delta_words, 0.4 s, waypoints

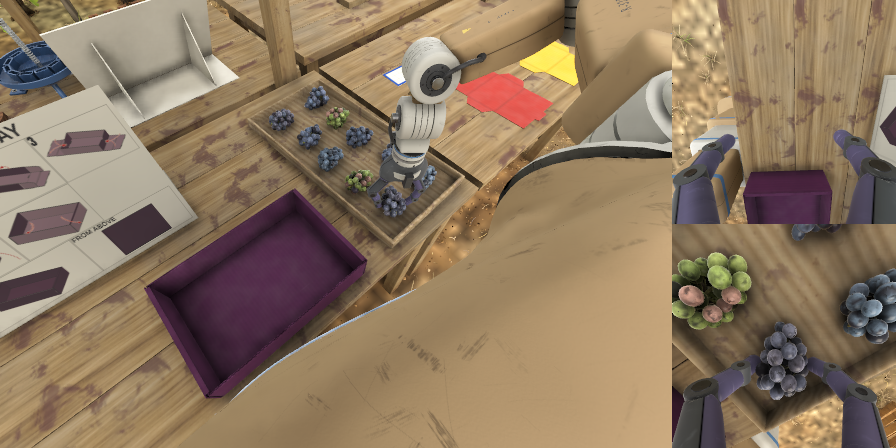R 133 552 384, 0 100 0, 99 0 11, 49, tips 0 -33 146, 0 32 147. L -429 393 -60, 0 100 0, -66 0 75, 111, tips 0 64 146, 0 -63 147. Base. Head -40 59. Camera 584, 0 86 51, 100 0 0

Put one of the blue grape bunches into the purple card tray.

R left 12 up 64 near 5 cw 1 close 15t500507499i500490498 L right 1 open 1t500500500i500500500 B500500500
